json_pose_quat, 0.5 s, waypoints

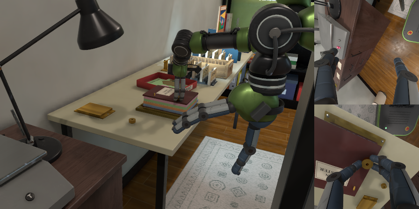R 290 -368 890, 0 1 -100, -12 99 1, 17, tips 0 -18 145, 12 16 146, -12 17 146. L 232 219 1014, 59 -1 -81, -81 0 -59, 126, tips 0 75 145, 12 -74 147, -12 -74 147. Base. Camera 306 674 1286, 6 -92 -39, -100 -8 3
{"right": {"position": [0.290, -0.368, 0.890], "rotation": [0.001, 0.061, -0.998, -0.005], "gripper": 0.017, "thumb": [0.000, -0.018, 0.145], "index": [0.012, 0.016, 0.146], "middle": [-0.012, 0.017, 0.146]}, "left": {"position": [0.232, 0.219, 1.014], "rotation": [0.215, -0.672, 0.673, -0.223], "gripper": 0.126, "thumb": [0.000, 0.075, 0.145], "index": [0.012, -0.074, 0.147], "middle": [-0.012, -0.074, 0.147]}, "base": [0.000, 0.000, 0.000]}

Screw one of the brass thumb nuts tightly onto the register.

{"right": {"position": [0.288, -0.368, 0.891], "rotation": [0.004, -0.523, -0.852, 0.000], "gripper": 0.002, "thumb": [0.000, -0.015, 0.144], "index": [0.012, 0.014, 0.145], "middle": [-0.012, 0.015, 0.146]}, "left": {"position": [0.233, 0.219, 1.014]}}
